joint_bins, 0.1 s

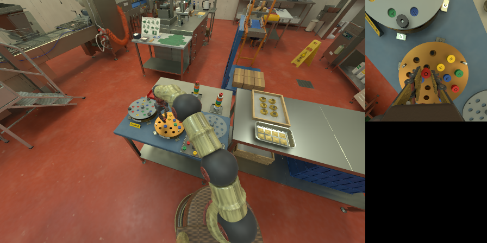R joints -26 45 18 58 0 59 -14, 712 334 971, 0 -1 -100, 64 -77 1, 26. Torso joints 277. Camera 57 196 1760, 61 -2 -79, -2 -100 0

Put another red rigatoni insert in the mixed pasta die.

128 128 128 128 128 128 128 33 128
